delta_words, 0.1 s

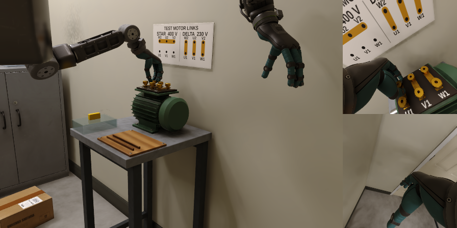R 287 93 737, 2 100 4, 41 3 -91, 96, tips 15 -12 123, 21 106 124, 4 106 125, -13 107 122. L -73 178 1229, 6 100 -5, -73 1 -68, 23, tips 14 -30 124, 21 -68 126, 3 -69 127, -12 -65 122. Base. Camera 370, 1 26 97, 100 -2 0

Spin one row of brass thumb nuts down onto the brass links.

R right 1 near 3 tipaway 0 L right 36 down 3 near 44 tipnear 1 close 3t501501500i500504499m501505498r500500499 B500500500
